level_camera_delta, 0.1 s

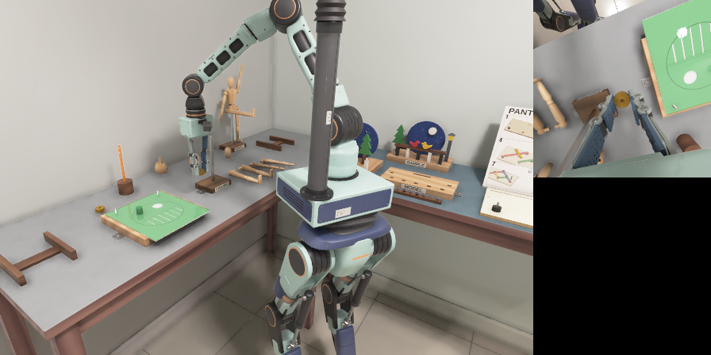R -225 441 1095, 1 100 0, -65 1 -76, 28. Base. Camera 1438, 0 40 92, 100 -1 0

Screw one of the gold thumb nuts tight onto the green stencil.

R442503481500462501472
